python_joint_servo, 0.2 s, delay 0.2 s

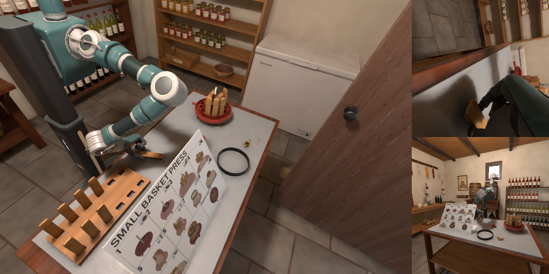R joints 138 94 86 123 96 101 -75, -31 -380 833, 22 -53 -82, 93 38 1, 14, tips 15 25 125, 15 64 126, 7 44 71, -10 40 63, -21 39 57. Torso joints 716. Base. Camera -419 -841 1549, 64 27 -72, 46 -88 8
arm.servo_j([2.404, 1.641, 1.494, 2.151, 1.681, 1.763, -1.315])
arm.gripper.move(0.014)
arm.move_thumb(0.015, 0.025, 0.125)
arm.move_index(0.015, 0.064, 0.126)
arm.move_middle(0.007, 0.044, 0.071)
arm.move_ring(-0.010, 0.040, 0.063)
arm.move_little(-0.021, 0.039, 0.057)
torso.move(0.716)
base.move(0.000, 0.000, 0.000)

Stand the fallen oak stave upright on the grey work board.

arm.servo_j([2.396, 1.557, 1.487, 2.166, 1.682, 1.764, -1.245])
arm.gripper.move(0.011)
arm.move_thumb(0.015, 0.027, 0.124)
arm.move_index(0.015, 0.062, 0.124)
